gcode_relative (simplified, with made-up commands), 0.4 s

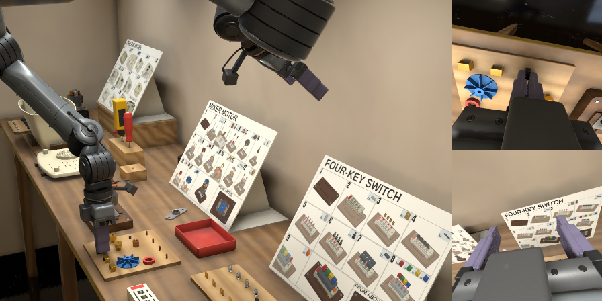R 471 -281 477, 74 -16 -65, -28 -95 -9, 94. L 253 168 31, 0 0 -100, 25 97 0, 7. Base. Camera -417 -1061 720, 63 72 -31, 75 -66 0

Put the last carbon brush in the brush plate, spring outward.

T2 G91 G1 X6.9 Y14.6 Z28.3 A-0.7 B0.2 C15.0 S0.0
